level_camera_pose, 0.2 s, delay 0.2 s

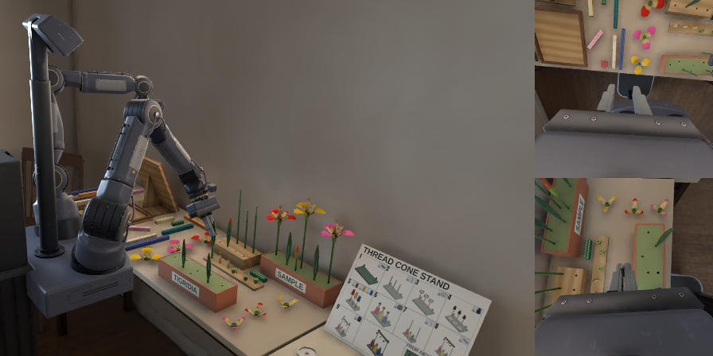R -133 729 1610, 44 83 -33, -60 1 -80, 2. L -440 490 1840, -1 100 0, 69 0 -72, 32. Base. Camera 925, 2 30 95, 100 -8 0
R467682653544583467440501420002 L390622710499600500569500428032 B500500500

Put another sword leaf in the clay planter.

R467686635540583462431501428000
